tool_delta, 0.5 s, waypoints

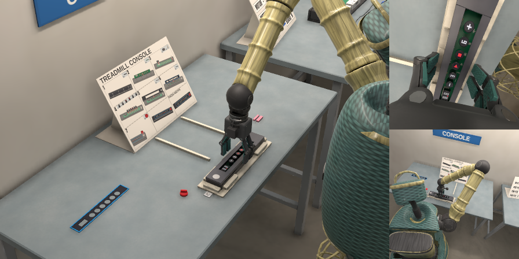R 146 1119 1465, 0 100 0, 84 0 -54, 74. Base. Camera 1171, 0 57 82, 100 0 0

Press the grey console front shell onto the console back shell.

R500500500499500500475 B500500500
